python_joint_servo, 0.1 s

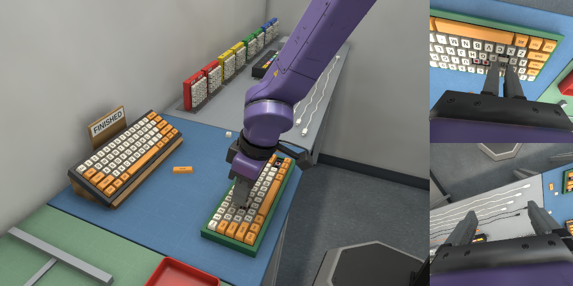R joints 145 31 70 114 105 101 -139, 353 -58 1146, 0 0 -100, 0 100 0, 94. L joints 152 24 -28 119 5 -18 -26, 404 456 877, 18 2 -98, -11 99 0, 14. Torso joints 742. Camera 196 877 1320, 45 -69 -56, -84 -54 0
right.servo_j([2.526, 0.539, 1.226, 1.985, 1.834, 1.770, -2.434])
right.gripper.move(0.094)
left.servo_j([2.645, 0.416, -0.490, 2.081, 0.092, -0.314, -0.455])
left.gripper.move(0.014)
torso.move(0.742)

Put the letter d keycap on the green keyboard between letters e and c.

left.servo_j([2.638, 0.415, -0.492, 2.079, 0.096, -0.311, -0.451])
left.gripper.move(0.011)
